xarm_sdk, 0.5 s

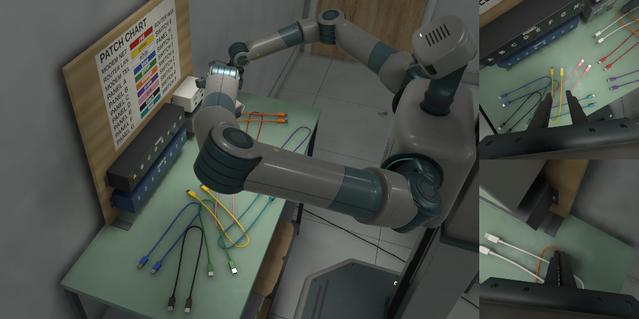R 747 -348 17, 26 9 -96, 34 -94 0, 3. L 584 104 217, 13 -5 -99, -38 -93 0, 36. Base. Camera 211 977 1054, 24 -70 -67, -94 -34 2
right.set_servo_cartesian([747.0, -347.7, 16.8, 180.0, -15.8, 19.9])
right.set_gripper_position(23)
left.set_servo_cartesian([584.3, 103.9, 217.5, 179.9, -7.9, -22.2])
left.set_gripper_position(239)
base.move(0.0, 0.0, 0.0)

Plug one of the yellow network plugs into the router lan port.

right.set_servo_cartesian([736.1, -395.7, 38.9, 180.0, -15.8, 14.1])
right.set_gripper_position(0)
left.set_servo_cartesian([584.4, 104.0, 217.4, 179.9, -7.9, -22.2])
base.move(0.2, 0.2, 0.0)
